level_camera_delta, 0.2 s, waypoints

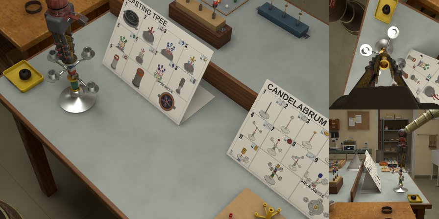R -305 1139 1139, 0 100 1, 35 -1 94, 26. Camera 1382, 1 78 62, 100 -1 0

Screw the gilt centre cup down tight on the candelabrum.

R500500499500558501486
